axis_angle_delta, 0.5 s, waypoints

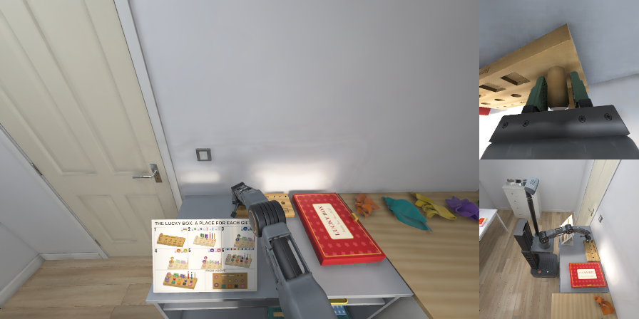R 707 157 57, 34 -8 -94, 23 97 0, 38. Base. Camera 30 167 808, 85 1 -53, 1 -100 0

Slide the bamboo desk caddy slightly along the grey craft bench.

position: 0.0 -0.1 0.0; rotation: 0.54 -0.82 -0.18 0.1; gripper: 2.7
base: 0.0 0.0 0.0
